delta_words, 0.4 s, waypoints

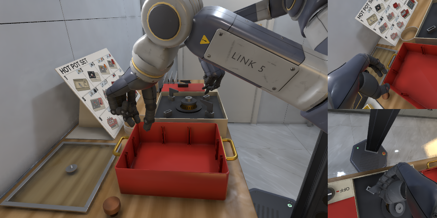R 168 261 743, -14 91 39, 61 39 -69, 0, tips 15 39 124, 23 54 125, 6 54 125, -10 43 56, -22 42 51. L -62 207 371, 0 100 0, 75 0 -66, 24, tips 15 -27 124, 24 -66 125, 7 -66 125, -10 -40 66, -21 -39 60. Base. Camera 399, -2 43 90, 100 5 0

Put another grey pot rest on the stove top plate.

R right 1 down 6 tipnear 1 tipright 1t502515494i498491496m499492496r500500500l500500500 L right 0 open 1t500500500i500501500r500500500l500500500 B500500500
